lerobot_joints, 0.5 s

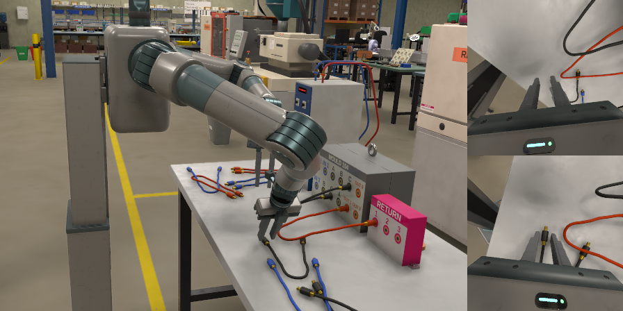R joints 68 56 -115 117 -108 32 -30, 416 -190 885, -1 50 -87, 100 2 0, 29. L joints 78 20 -102 111 -98 62 -27, 452 -45 1002, -15 -28 -95, 89 -46 0, 29. Torso joints 895. Base. Camera -99 -1466 1544, 29 92 -28, 96 -29 3
{"right_j1.pos": 68.1, "right_j2.pos": 56.1, "right_j3.pos": -115.3, "right_j4.pos": 116.8, "right_j5.pos": -108.1, "right_j6.pos": 31.8, "right_j7.pos": -29.8, "right_grip.pos": 23, "left_j1.pos": 78.5, "left_j2.pos": 20.5, "left_j3.pos": -102.1, "left_j4.pos": 111.2, "left_j5.pos": -98.0, "left_j6.pos": 62.2, "left_j7.pos": -26.8, "left_grip.pos": 23, "t1.pos": 894.7, "forward.pos": 0.0, "left.pos": 0.0, "turn_left.pos": 0.0}

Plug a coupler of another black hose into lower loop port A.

{"right_j1.pos": 67.0, "right_j2.pos": 54.3, "right_j3.pos": -116.6, "right_j4.pos": 114.4, "right_j5.pos": -108.6, "right_j6.pos": 29.7, "right_j7.pos": -30.3, "right_grip.pos": 23, "left_j1.pos": 78.4, "left_j2.pos": 20.5, "left_j3.pos": -102.1, "left_j4.pos": 111.2, "left_j5.pos": -98.0, "left_j6.pos": 62.2, "left_j7.pos": -26.8, "left_grip.pos": 23, "t1.pos": 895.0, "forward.pos": 0.0, "left.pos": 0.1, "turn_left.pos": 0.0}
